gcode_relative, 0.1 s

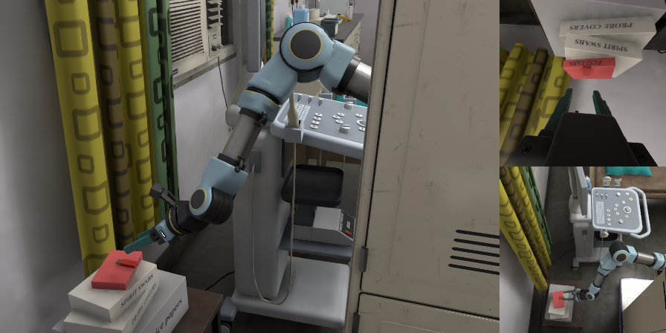R 869 25 283, 82 -4 -57, 5 100 0, 40. Camera 364 722 851, 28 -86 -42, -95 -30 -1

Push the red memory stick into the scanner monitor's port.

G91 G1 X4.6 Y1.4 Z-11.6 A0.0 B0.0 C1.8 S40.0
